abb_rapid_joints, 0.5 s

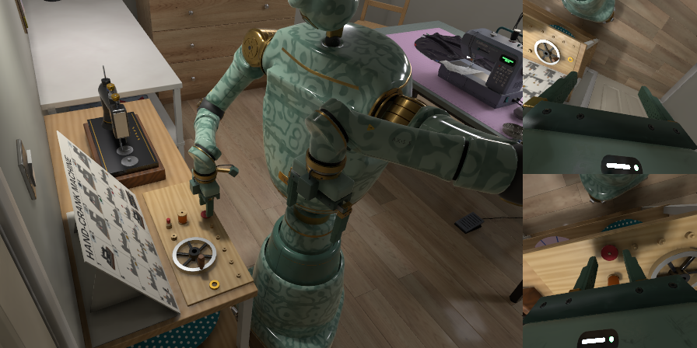R joints 18 35 -47 121 77 -126 112, 306 -172 50, 0 0 -100, 21 98 0, 46. L joints 138 63 -115 131 146 -107 98, 338 258 381, 0 0 -100, 0 100 0, 110. Torso joints 366. Base. Camera 802 599 940, -53 -57 -63, -77 64 7
T_ROB_R: MoveAbsJ [17.8,34.8,-47.3,121.5,77.2,-125.6,112.4], vmax, fine, tool0;
T_ROB_R: g_MoveTo 45.8;
T_ROB_L: MoveAbsJ [137.6,62.5,-114.9,131.5,146.0,-106.5,98.2], vmax, fine, tool0;
T_ROB_L: g_MoveTo 110.0;
Set_torso [365.9];
Set_base [0.0,0.0,0.0];

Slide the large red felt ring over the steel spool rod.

T_ROB_R: MoveAbsJ [16.7,34.4,-47.3,119.6,73.8,-122.3,109.2], vmax, fine, tool0;
